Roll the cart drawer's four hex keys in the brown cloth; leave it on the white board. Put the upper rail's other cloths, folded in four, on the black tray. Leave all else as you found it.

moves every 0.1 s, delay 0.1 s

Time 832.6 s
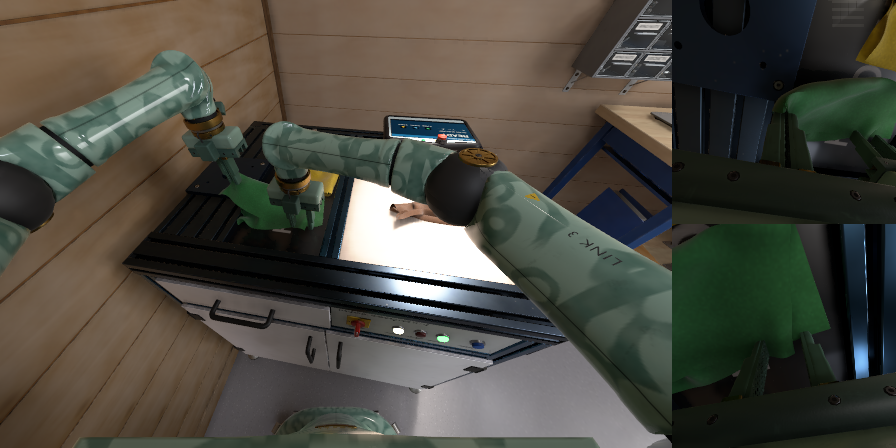C548 R480606343502600501598498479036e541544304 L440586362508600500598492483002e403542298 E500549

R498500500500500498495
R497500500
R497500500500500499496
R497500500
R497500500500500499495
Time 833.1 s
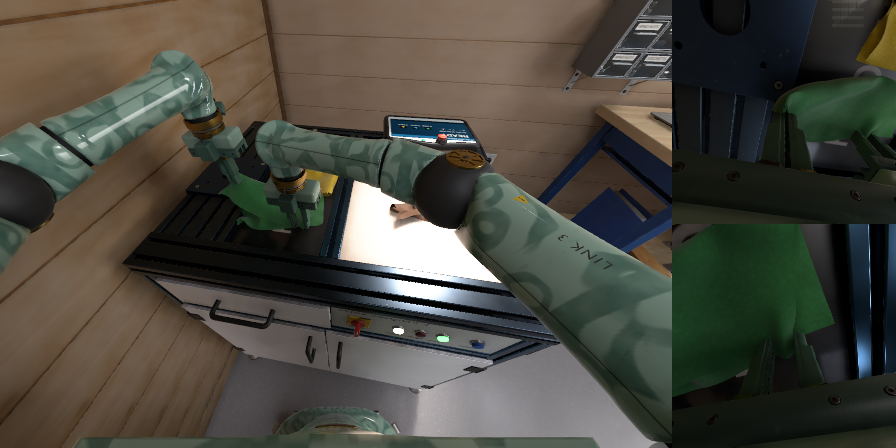C548 R479606343505600500598495479023e537544303 L440586362508600500598492483002e403542298 E500549

R497500500
R498500500
R499501500
hold
hold
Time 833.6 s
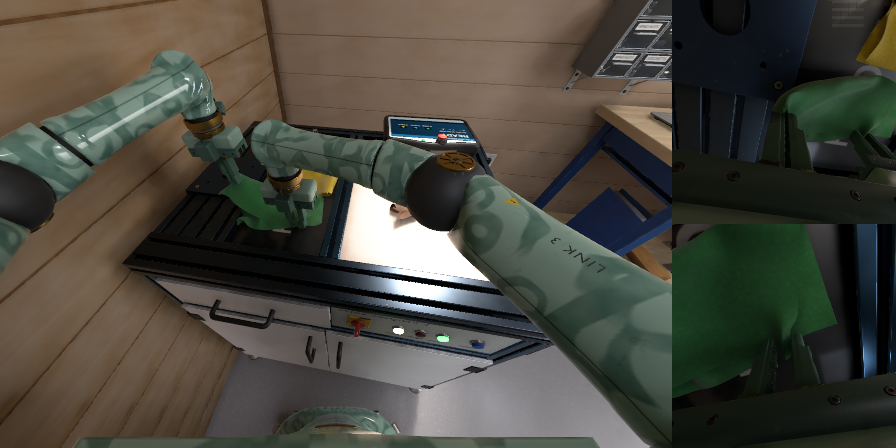C548 R478606344506600500598494479017e534544302 L440586362508600500598492483002e403542298 E500549

R499500500500500500495
R498500500500500500491
R497500500
R498500500500500501497
R498500500
